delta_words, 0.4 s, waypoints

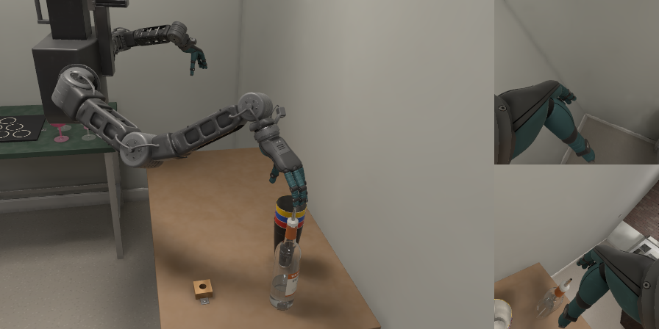R 137 577 893, 10 100 1, 60 -5 -80, 96, tips 15 -12 123, 21 104 125, 4 106 126, -13 107 122. L -196 621 1969, 14 99 -3, -44 4 -90, 96, tips 15 12 123, 21 -106 124, 4 -106 125, -13 -107 122. Base. Camera 956, 3 50 87, 100 -6 0

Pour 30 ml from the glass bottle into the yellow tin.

R left 54 down 44 away 33 tipaway 3 cw 16 tipright 17t500500500i500502500m500500500r500500500 L down 1 B500500500
